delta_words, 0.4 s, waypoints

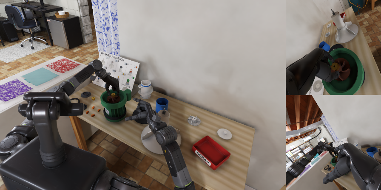R -44 582 654, -91 20 35, 29 -28 91, 72, tips 15 -12 123, 15 106 124, 6 44 74, -10 40 67, -21 39 60. L -185 731 966, 0 100 0, -99 0 15, 21, tips 15 -22 124, 15 -72 125, 6 -44 74, -10 -40 66, -21 -39 60. Base. Camera 928, 1 61 80, 100 -2 0

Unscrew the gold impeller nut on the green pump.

R right 0 close 1t500500500i500500500m500500500r500500500l500500500 L right 0 tipaway 0 close 8t500494500i500506500m500500501r500500501l500500501
